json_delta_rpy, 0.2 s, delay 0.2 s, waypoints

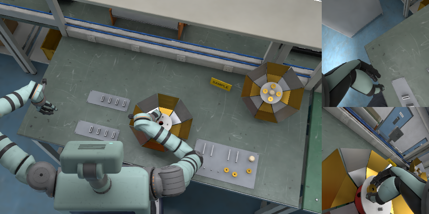R 418 -168 111, 0 2 -100, 76 -65 -2, 18, tips 12 22 105, 20 53 105, 5 53 105. L 429 321 217, -1 -59 -80, 15 -80 59, 16, tips 13 -25 105, 20 -54 105, 6 -54 106. Base. Camera -234 -222 1718, 41 1 -91, 0 -100 -1

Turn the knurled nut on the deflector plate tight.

{"right": {"position": {"x": 0.9, "y": 0.1, "z": -0.3}, "rotation": {"roll": -1.5, "pitch": -0.7, "yaw": -16.5}, "grip": 0.05, "thumb": {"thumb_x": 1.6, "thumb_y": 10.3, "thumb_z": -3.2}, "index": {"index_x": -0.7, "index_y": -3.8, "index_z": -1.1}, "middle": {"middle_x": -0.1, "middle_y": -3.6, "middle_z": -1.3}}, "left": {"position": {"x": 0.4, "y": -0.4, "z": -0.2}, "rotation": {"roll": -0.4, "pitch": -0.4, "yaw": -0.1}, "thumb": {"thumb_x": -0.8, "thumb_y": -0.5, "thumb_z": 0.1}, "index": {"index_x": 0.0, "index_y": 0.8, "index_z": 0.0}, "middle": {"middle_x": 0.0, "middle_y": 0.4, "middle_z": 0.0}}, "base": {"forward": 0.0, "left": 0.1, "turn_left": 0.0}}
